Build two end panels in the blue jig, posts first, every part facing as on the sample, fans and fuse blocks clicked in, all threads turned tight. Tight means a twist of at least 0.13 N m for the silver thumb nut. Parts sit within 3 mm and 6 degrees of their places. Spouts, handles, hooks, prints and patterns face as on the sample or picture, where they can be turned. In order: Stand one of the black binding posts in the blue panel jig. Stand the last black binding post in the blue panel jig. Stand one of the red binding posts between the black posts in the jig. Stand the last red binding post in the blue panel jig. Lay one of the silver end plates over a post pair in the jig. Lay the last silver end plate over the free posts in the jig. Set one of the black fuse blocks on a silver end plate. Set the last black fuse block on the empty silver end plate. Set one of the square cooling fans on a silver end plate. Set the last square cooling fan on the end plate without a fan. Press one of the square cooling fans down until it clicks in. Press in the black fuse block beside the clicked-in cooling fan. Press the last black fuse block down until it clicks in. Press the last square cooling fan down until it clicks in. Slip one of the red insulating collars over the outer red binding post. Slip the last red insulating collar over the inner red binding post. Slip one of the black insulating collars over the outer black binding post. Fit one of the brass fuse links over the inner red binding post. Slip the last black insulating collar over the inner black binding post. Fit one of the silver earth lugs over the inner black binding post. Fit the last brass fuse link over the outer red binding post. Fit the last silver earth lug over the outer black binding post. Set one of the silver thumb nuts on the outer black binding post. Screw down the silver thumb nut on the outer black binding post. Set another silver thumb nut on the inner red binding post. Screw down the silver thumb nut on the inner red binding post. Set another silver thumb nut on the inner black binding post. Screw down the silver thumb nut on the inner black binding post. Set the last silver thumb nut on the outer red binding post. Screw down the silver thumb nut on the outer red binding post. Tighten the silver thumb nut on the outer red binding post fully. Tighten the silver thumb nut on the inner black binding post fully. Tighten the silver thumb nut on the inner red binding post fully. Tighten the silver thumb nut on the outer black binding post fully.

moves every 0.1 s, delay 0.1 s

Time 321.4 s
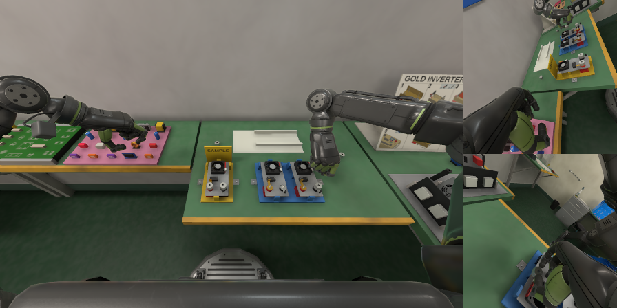C549 R572607325500600501523501403007t517531607i518561608m507545562r490543556l478542551e608542293 L423586332500600500417500444015t517474606i517432608m506456574r490460566l479461560e367552257 E500550

R482493480500467501500e490482505
R482494479500467500500e489485506
R483495479500467500500e490489506
R485498481499469500500e489486506
R487500484499474500500e488486506
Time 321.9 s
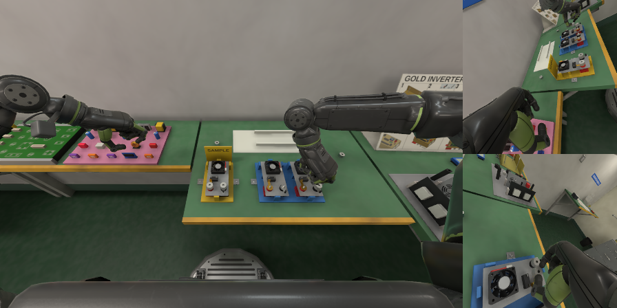C549 R561604314499600501579501439007t517531607i518561608m507545562r490543556l478542551e602533297 L423586332500600500417500444015t517474606i517432608m506456574r490460566l479461560e367552257 E500550

R491504489500482500500e491494505
R495507493500490501500
R499505496
hold
R501500499500500500500
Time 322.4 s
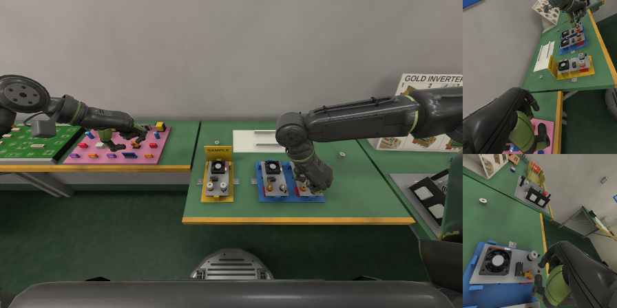C549 R558606311499600500589501454007t517531607i518561608m507545562r490543556l478542551e599532298 L423586332500600500417500444015t517474606i517432608m506456574r490460566l479461560e367552257 E500550

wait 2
R500500500
R500502500501500499500
R501504499
R501504499
R501504499
